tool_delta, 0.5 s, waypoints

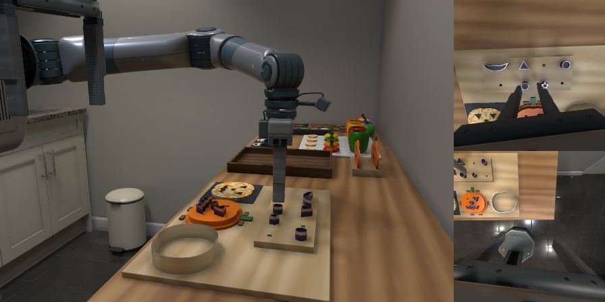R -231 49 542, 0 100 0, -40 0 -92, 128. L 110 274 799, -1 100 0, -14 0 -99, 42. Base. Camera 352, 0 22 98, 100 1 0

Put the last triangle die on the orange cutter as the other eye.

R500500500 L556490509500502454500 B499500500
